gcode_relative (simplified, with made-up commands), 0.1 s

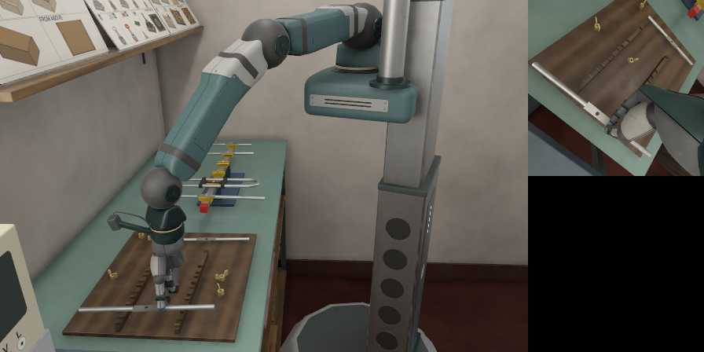R 248 627 68, -22 56 -80, 30 -74 -60, 0, tips 15 37 124, 16 57 125, 7 45 63. Base. Camera -258 1147 623, 43 -82 -39, -89 -46 -3

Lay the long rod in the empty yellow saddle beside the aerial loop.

G91 G1 X6.3 Y-17.0 Z11.8 A0.0 B0.0 C1.0 S0.0
